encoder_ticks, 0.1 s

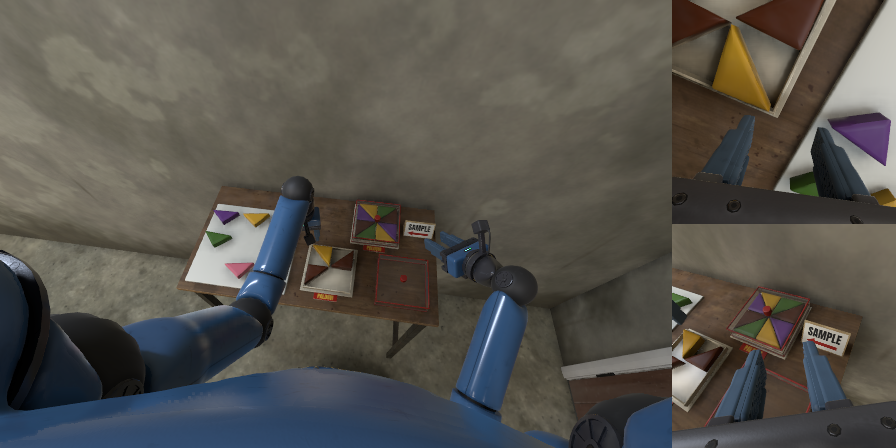R joints 18 -12 123 41 -73 132, 491 -198 194, 69 44 -58, 54 -84 0, 38. L joints -7 16 84 0 -100 21, 531 159 65, 0 0 -100, -24 97 0, 56. Torso joints 743. Base. Camera 99 9 855, 53 7 -85, 13 -99 0
2247,1910,3446,2514,1213,3547,38,1968,2230,3006,2050,909,2286,56,743,0,0,2048

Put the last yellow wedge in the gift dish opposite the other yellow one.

2247,1910,3446,2513,1213,3547,38,2021,2247,2988,2050,908,2028,56,743,0,0,2048
